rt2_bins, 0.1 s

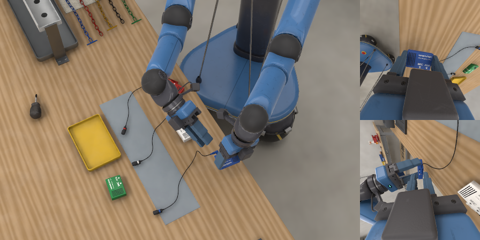R 767 108 99, 25 81 -53, 2 -55 -83, 20. L 775 191 61, 13 -18 -97, 79 -58 21, 64. Camera 1475 365 1498, -46 -22 -86, -41 91 -1

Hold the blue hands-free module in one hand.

0 129 129 127 128 128 128 202 126 127 129 125 132 140 107
